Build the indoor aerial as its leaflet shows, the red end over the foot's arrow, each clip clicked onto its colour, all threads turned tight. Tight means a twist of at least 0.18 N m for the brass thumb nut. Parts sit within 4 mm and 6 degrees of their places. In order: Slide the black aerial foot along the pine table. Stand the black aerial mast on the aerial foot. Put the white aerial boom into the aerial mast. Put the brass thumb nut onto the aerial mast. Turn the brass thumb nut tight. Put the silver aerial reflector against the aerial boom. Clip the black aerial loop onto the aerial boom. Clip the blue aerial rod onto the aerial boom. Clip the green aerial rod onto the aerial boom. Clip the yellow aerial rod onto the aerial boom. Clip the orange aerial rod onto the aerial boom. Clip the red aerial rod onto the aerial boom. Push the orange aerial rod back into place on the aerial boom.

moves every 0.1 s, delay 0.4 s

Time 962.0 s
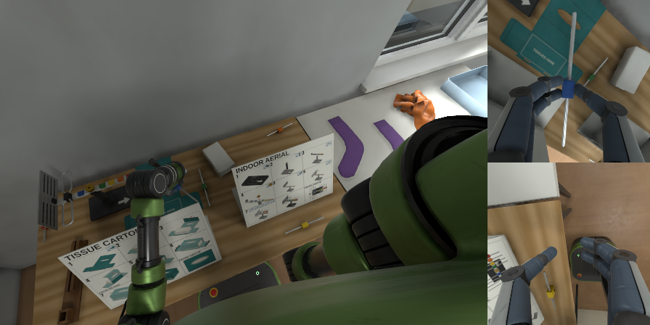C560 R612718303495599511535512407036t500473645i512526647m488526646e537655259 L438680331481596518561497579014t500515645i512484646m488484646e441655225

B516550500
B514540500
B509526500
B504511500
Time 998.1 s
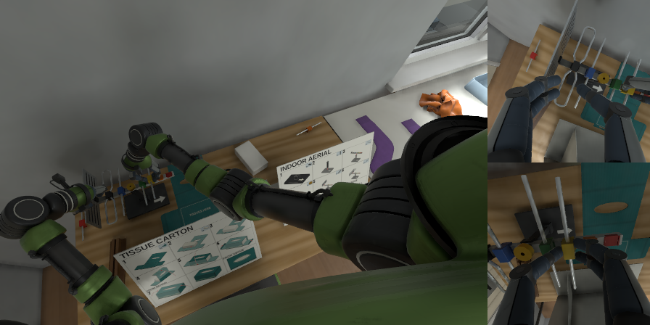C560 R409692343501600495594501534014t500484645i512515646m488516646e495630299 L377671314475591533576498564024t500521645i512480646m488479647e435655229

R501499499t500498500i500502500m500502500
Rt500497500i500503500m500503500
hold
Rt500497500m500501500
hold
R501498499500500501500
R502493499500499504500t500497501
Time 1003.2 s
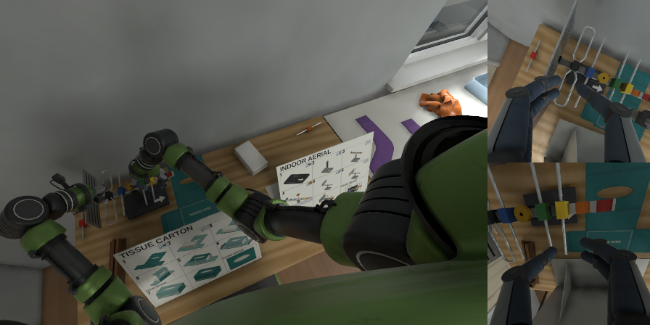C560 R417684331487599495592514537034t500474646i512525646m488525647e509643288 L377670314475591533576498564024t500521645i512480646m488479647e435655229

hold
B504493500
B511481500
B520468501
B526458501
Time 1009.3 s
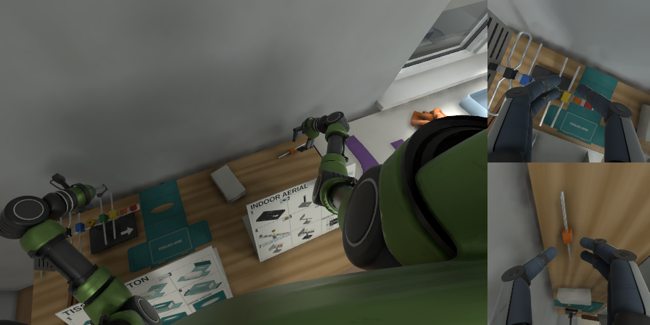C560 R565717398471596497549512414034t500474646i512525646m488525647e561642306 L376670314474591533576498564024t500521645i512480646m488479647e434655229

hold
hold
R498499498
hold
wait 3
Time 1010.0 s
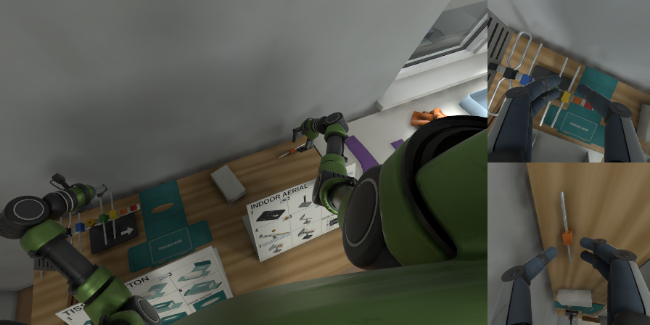C560 R565718398472596497549512414034t500474646i512525646m488525647e561642306 L377671314475591533576498564024t500521645i512480646m488479647e434655229

R497506500
R494514500
R491522500
R491526499t500503500i500497500m500497500
R493524499t500504499i500498499
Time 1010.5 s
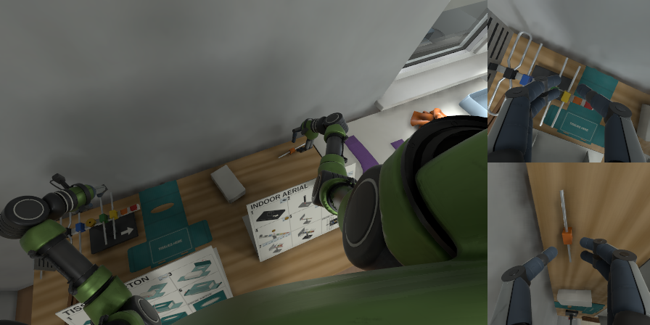C560 R564718398472596497549512414034t500474646i512525646m488525647e561642305 L377671314474591533576498564024t500521645i512480646m488479647e434655229

R495518499t500502500i500497500
R497510499t500503500m500498500
Rt500500501m500499500
hold
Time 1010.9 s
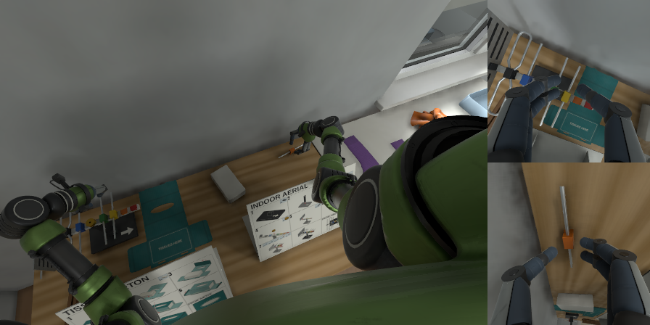C560 R562724398472596497549512414033t500474646i512525646m488525647e561641308 L377671314475591533576498564024t500521645i512480646m488479647e434655229

Rt500504500i500497500m500496500
R500499499t500506500i500496500m500495500
Ri500496500m500495500
Rt500505500i500496500m500495500
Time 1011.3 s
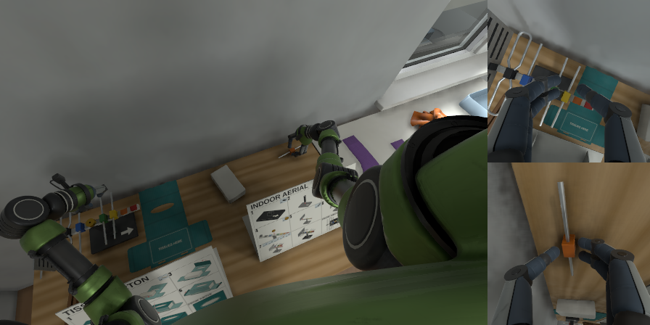C560 R561729398472596497549512414027t500478645i512522646m488522647e561639310 L377671314474591533576498564024t500521645i512480646m488479647e434655229

Ri500496500m500496500
Rt500502499i500499500m500499500
Rt500505498i500498499m500498499
Rt500508497i500496498m500495498
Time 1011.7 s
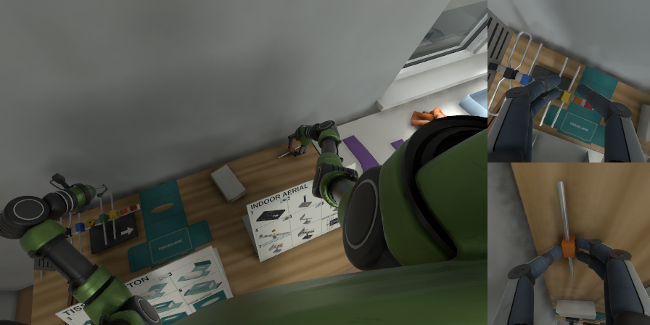C560 R561729398472596497549512414019t500482646i512519646m488518647e561639310 L377671314475591533576498564024t500521645i512480646m488479647e434655229

R500498499t500509497i500494498m500493498
R501492499t500507497m500493497
R503485499t500507497i500493498m500492497
R504482499
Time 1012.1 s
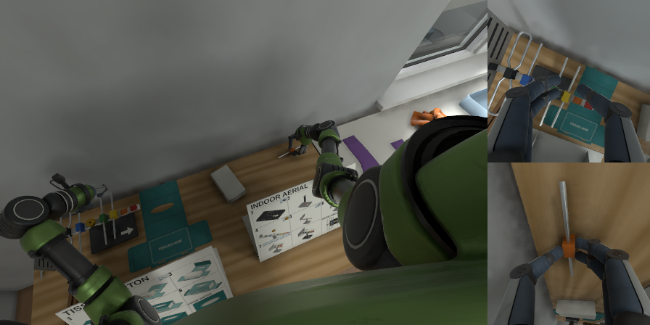C560 R561729398472596497549512414016t500484646i512517647m488516647e561639310 L377671314475591533576498564024t500521645i512480646m488479647e434655229

R504483499
R502489498
R501493499
R500497499
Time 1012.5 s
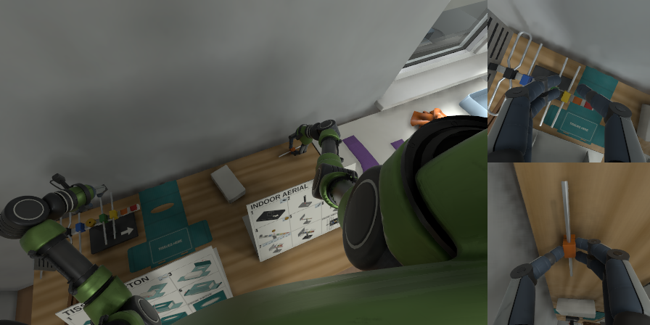C560 R561727398472596497549512414014t500486645i512517646m488516646e561640309 L377671314474591533576498564024t500521645i512480646m488479647e434655229

hold
hold
R495485496500498500500
R488472492500496500500
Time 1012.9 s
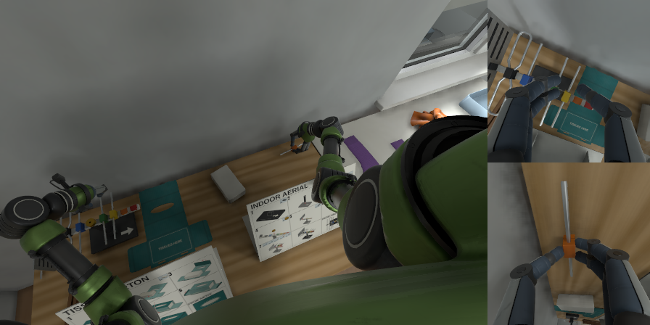C560 R562723398472596498549512414014t500485645i512517646m488516646e561641307 L377671314474591533576498564024t500521645i512480646m488479647e434655229

R474462484500493500500
R461461475500491500500
R449465468500490500500
R445470465500489500500
R447476467500491501500
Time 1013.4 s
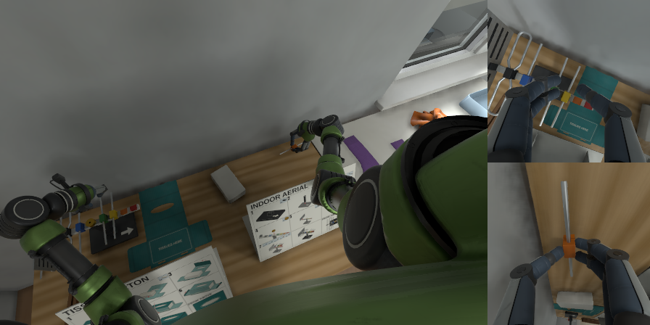C560 R561720397472596497551512415014t500485645i512517646m488516646e560643305 L376671314474591533576498564024t500521645i512480646m488479647e434655229

R455481472500492501500
R469488480
R482493488
hold
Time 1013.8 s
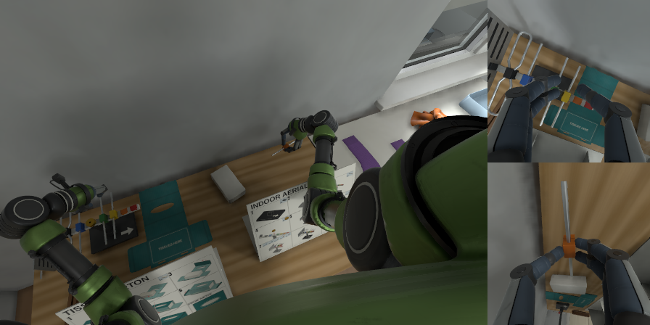C560 R546708389473596494559512421014t500485645i512517646m488516646e553649294 L377671314474591533576498564024t500521645i512480646m488479647e434655229

hold
hold
R500499499
hold
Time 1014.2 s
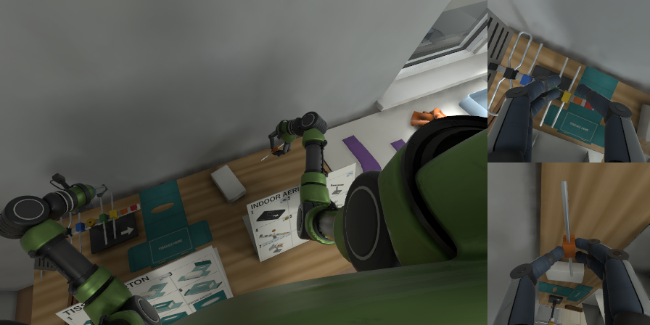C560 R534703382473596493565513425014t500485645i512517646m488516646e549651287 L377671314475591533576498564024t500521645i512480646m488479647e435655229

hold
B499503500
B498512500
B496524500
B493537500
B491547500
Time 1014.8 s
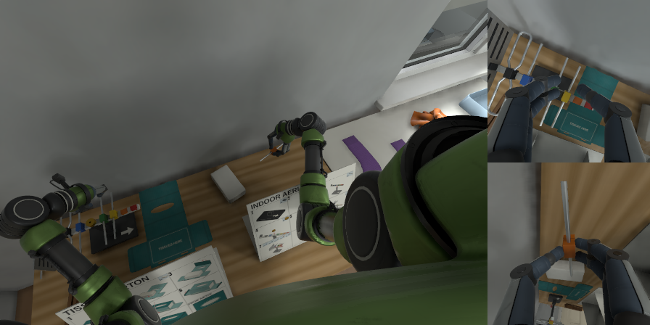C560 R533703381472596492565513425014t500485645i512517646m488516646e549652287 L377671314475591533576498564024t500521645i512480646m488479647e434655229

B489556500
B488561500
B488563500
B488562500
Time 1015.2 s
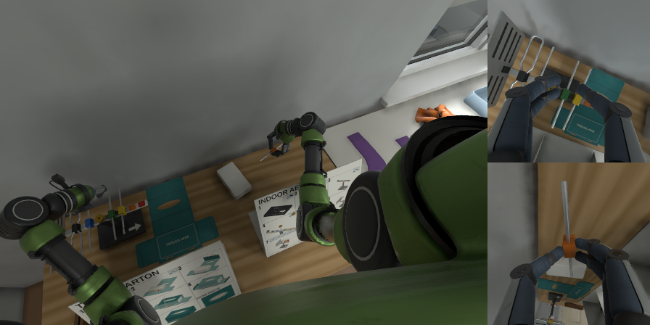C560 R532704380472596492565513425014t500485645i512517646m488516646e549652286 L375670313474591533576498564024t500521645i512480646m488479647e434655229

B489559500
B490553499
B492544499
B493534500
